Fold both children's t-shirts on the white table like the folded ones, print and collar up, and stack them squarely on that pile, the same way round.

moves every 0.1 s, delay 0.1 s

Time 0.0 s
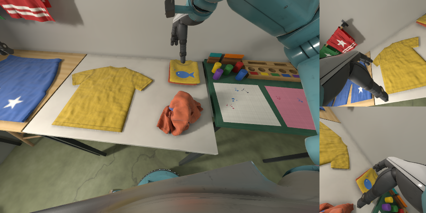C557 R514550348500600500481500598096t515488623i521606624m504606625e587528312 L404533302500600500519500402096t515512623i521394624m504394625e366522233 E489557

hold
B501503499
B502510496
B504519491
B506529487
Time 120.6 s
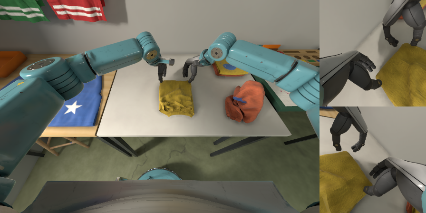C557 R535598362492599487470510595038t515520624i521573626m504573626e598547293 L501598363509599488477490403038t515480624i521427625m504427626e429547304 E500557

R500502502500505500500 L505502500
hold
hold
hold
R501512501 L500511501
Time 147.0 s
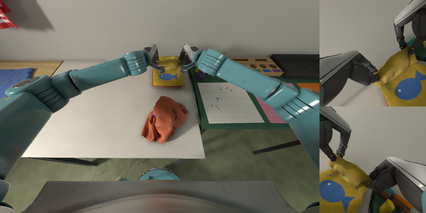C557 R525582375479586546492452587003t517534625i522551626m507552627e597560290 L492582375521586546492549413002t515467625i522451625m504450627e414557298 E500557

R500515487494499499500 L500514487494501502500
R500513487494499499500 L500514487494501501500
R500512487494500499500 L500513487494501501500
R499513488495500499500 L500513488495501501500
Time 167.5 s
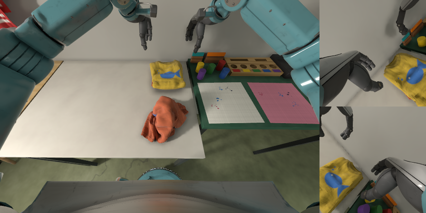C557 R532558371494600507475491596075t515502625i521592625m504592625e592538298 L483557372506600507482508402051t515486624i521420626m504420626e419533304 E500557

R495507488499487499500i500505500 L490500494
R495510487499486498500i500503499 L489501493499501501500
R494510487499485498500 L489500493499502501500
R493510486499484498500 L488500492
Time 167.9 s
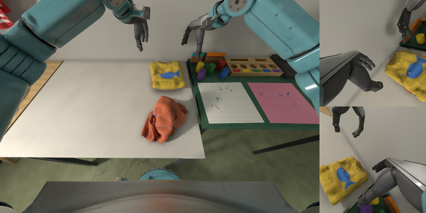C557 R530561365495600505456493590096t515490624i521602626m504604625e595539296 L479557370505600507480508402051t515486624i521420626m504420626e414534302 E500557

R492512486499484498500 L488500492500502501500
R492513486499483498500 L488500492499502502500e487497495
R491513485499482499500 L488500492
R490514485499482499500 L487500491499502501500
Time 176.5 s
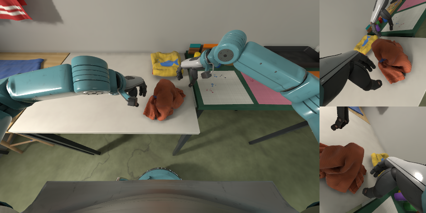C557 R527589346500600500434500575049t515515624i521579625m504579625e603553288 L477587318506600497466500406040t515481624i521426625m504425625e393551289 E500557

R495524500 L509530500501500501500
R495526500 L508530500
R496525500 L506527500501500501500
R497521500 L504522500501500501500
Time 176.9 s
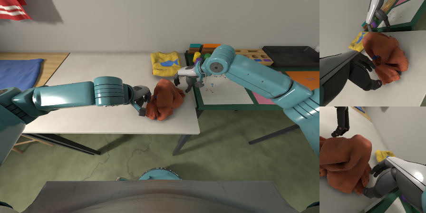C557 R525600346500600500434500575049t515515624i521579625m504579625e601558288 L481600318504600498466500406040t515481624i521426625m504425625e397558289 E500557

R498513500 L502512500
L501504500
hold
L500500500
hold
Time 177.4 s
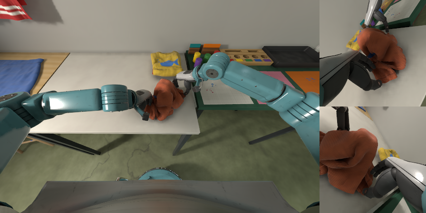C557 R525604346500600500434500575049t515515624i521579625m504579625e600561287 L482604318504600499466500406040t515481624i521426625m504425625e398562288 E500557

hold
hold
R501500501
L500500501
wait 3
R500504499 L500504499e500498501
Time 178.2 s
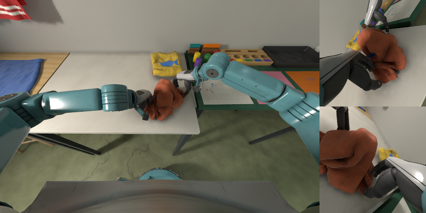C557 R525604346500600500434500575049t515515624i521579625m504579625e600561287 L482604318504600499466500406040t515481624i521426625m504425625e398562288 E500557

R499508499 L500508499
R499509499 L500508500
R499507500 L500507499
hold
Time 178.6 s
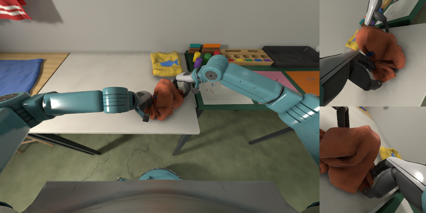C557 R525606346500600500434500575049t515515624i521579625m504579625e600562287 L482606318504600499466500406040t515481624i521426625m504425625e398562288 E500557

R500501500
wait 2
R500501500 L500501500
L500502500
R500502500 L500503500
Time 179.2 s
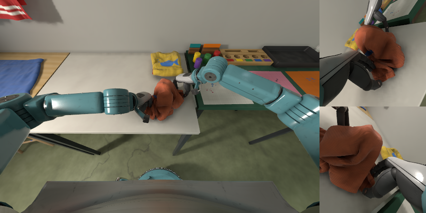C557 R525607346500600500434500575049t515515624i521579625m504579625e600562286 L482607318504600499466500406040t515481624i521426625m504425625e398563288 E500557

R500502500 L500503500
R500502500 L500503500
R500502500 L500503500
hold
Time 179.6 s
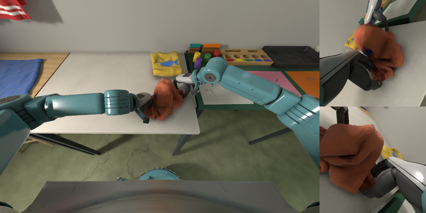C557 R525608346500600500434500575049t515515624i521579625m504579625e600563286 L482608318504600499466500406040t515481624i521426625m504425625e398563287 E500557

hold
hold
R500501500t500505500i500495500m500495500 L500502500t500496500i500504500m500504500
hold
R500502500t500505500i500495500 L500503500m500504500
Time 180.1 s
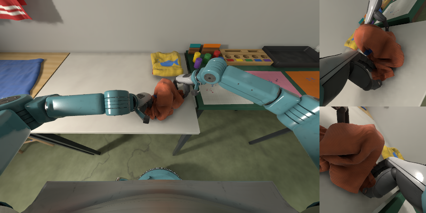C557 R524609346500600500434500575045t515516624i521577625m504577625e600563286 L482609318504600499466501406037t515479624i521427625m504427625e398563287 E500557

R500502500t500504500i500495500m500496500 Lt500497500i500504500m500504500
Rt500504500m500496500 L500502499499500501500t500497500i500504500m500504500
R501503500i500495500m500496500 Lm500504500
Rt500503500i500495500m500496500 L500503500t500497500i500504500m500504500
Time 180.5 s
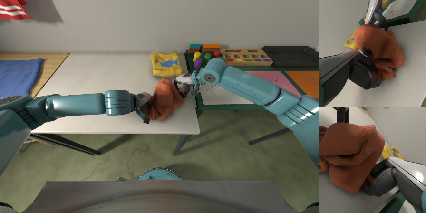C557 R524609346499600500434499575036t515521624i521572625m504571625e600563286 L482609318504600499466501406029t515475624i521431625m504432625e398563287 E500557

Rt500503500m500496500 Lt500497500i500504500m500504500
Rt500503500i500495500m500496500 Lm500504500
Rt500504500i500495500m500496500 L499503499t500497500i500504500m500504500
Rm500496500 Lt499497500i500504500m500504500
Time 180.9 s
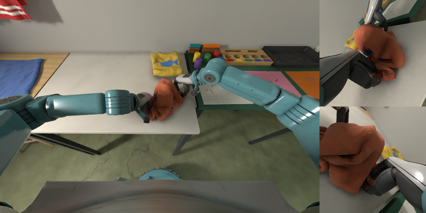C557 R524609346499600500434499575028t516524624i521567625m504567625e600563286 L482609318504600499466501406022t516473624i521435625m504437625e398563288 E500557

Rt500504500i500495500m500496500 Lt499497500m500504500
Rt500504500i500495500m500496500 Lt500497500i500504500m500504500
Rt500504500i500495500m500496500 Lt500497500m500504500
Rt500504500i500495500m500496500 Lt500496500i500504500m500504500
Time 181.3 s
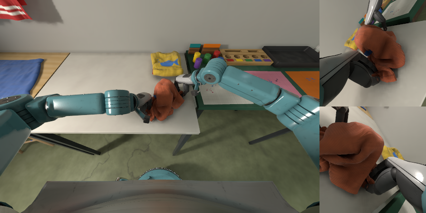C557 R524609346499600500434499575019t516527624i521562625m504562625e600563286 L482609318504600499466501406014t515469624i521439625m504441625e398563287 E500557

Rt500504500i500495500m500496500 Li500504500m500504500
Rt500504500i500495500m500496500 Lt500496500m500504500
R500503500t500504500i500495500m500496500 Lt500496500i500504500m500504500
Rt500505500i500495500m500496500 Lt500496500i500504500m500504500
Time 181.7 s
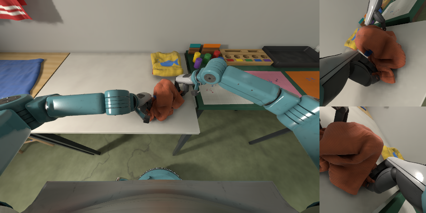C557 R524609346499600500434499575010t516531624i521556626m504557625e600563286 L482609318504600499466501406006t515465624i521443625m504446625e398563288 E500557

Rt499505500i500494500m500495500 Lt500496500m500504500
Rt499505500i500494499m500495500 Lt500495500i500504500m500505500
R501503499t500506500i500493498m500495500 Lt500494500i500505500m500505500
Rt500507500i500496499m500495500 Lt500496500i500505500m500505500
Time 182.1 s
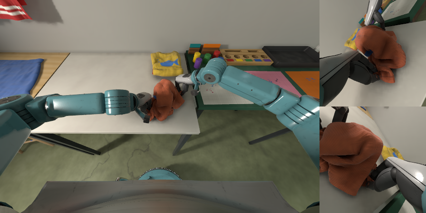C557 R524609346499600500434499575003t515534625i521552626m504552626e600563286 L482608318504600499466501406002t515464625i521446626m504449626e398563288 E500557

R501503500t500504499m500499499 Lt500497499i500507499m500500499
Rt501517494i498487495m501494497 L500503499t500488497m501504498
Rt503530487i497478490m501489494 Lt502474491i498514494m501508496
Rt504538482i496473487m501486493 Lt504463484i497521490m501512494
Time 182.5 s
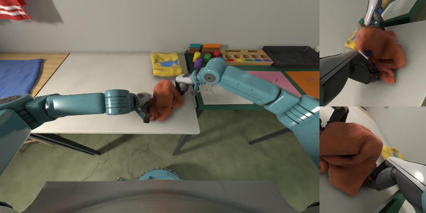C557 R524609346499600500434500575001t515536625i521552626m504551626e600563286 L482609318503600499466500406001t516465626i521449626m504450625e398563288 E500557

L500503499t504461481i498524488m501513493
hold
Ri496475487 L500503500
hold
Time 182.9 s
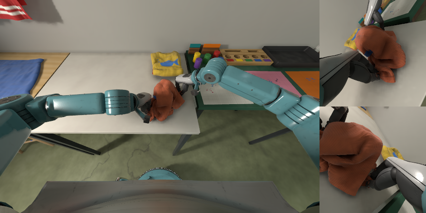C557 R524609346500600500434500575000t516536625i522551626m507551626e600563286 L482609318503600499466500406000t516463626i521448626m504452625e398563288 E500557

hold
L500503501
hold
L500503501
hold
L500502501
R500504499 L500503501
Lt504462481
L500503501
L501503502
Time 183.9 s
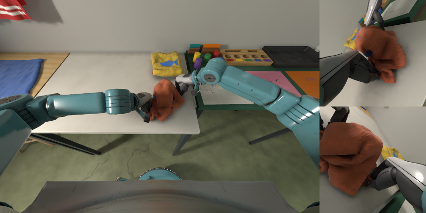C557 R524609346500600500434499575000t516536625i522551626m507551626e600563286 L482609319503600499466500406000t516463626i521448626m504452625e398563288 E500557

hold
hold
R500503500
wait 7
R499496500 L496495501500501500500
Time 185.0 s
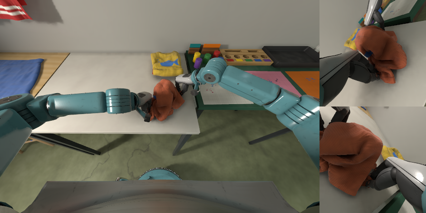C557 R524609346500600500434500575000t516536625i522551626m507551626e600563286 L482609319503600499466500406000t516463626i521448626m504452625e399563288 E500557

R498489500 L492488501500501501500
R497482501 L490482502500501501500
R496479500 L489479502500502502500t504462481
R495478500 L488478503501502502500
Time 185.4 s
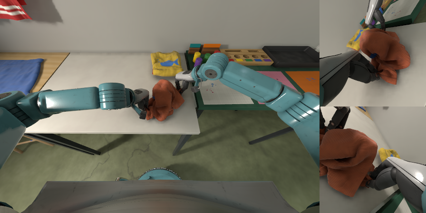C557 R524603346500600500434500575000t516536625i522551626m507551626e600561287 L479603319502600499464500407000t516463626i521448626m504452625e396560288 E500557

R494478500 L486477503501502501500
R493476500 L484477503501502500500
R492477499501500501500 L481477504502503500500
R491477498502500502500 L478477505502503499500
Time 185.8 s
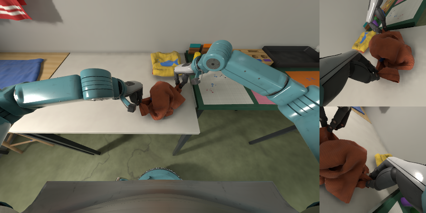C557 R521593346500600500434500575000t516536625i522551626m507551626e598558290 L472593321501600501461501408000t516463626i521448626m504452625e391554286 E500557

R490477498503500502500 L476476506502503499500e476480483
R488476497503501502500 L474476506503503499500
R486477495503501502500 L472477507503503499500
R486477495502501502500 L471478508503504498500
